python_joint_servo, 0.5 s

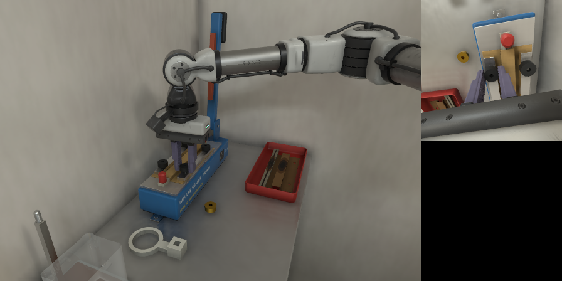R joints 41 94 -95 93 -86 85 -64, 782 51 97, 0 0 -100, 90 44 0, 24. Torso joints 686. Base. Camera 345 406 428, 64 -64 -43, -71 -71 0
arm.servo_j([0.716, 1.638, -1.651, 1.629, -1.509, 1.492, -1.119])
arm.gripper.move(0.024)
torso.move(0.686)
base.move(0.000, 0.000, 0.000)

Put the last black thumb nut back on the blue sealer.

arm.servo_j([0.708, 1.640, -1.668, 1.625, -1.511, 1.471, 0.083])
arm.gripper.move(0.013)
torso.move(0.690)
